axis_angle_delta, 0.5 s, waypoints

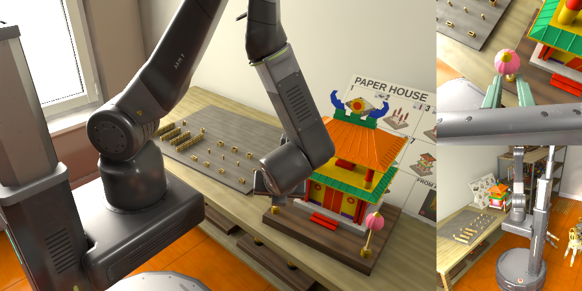R 304 -241 114, 52 37 -77, 58 -82 -1, 22. Base. Camera -261 -605 651, 61 61 -52, 70 -72 -2

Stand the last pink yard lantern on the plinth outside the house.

position: -1.1 -0.7 7.0; rotation: -0.04 -0.05 1.00 0.4; gripper: 10.2
base: 0.0 0.0 0.0
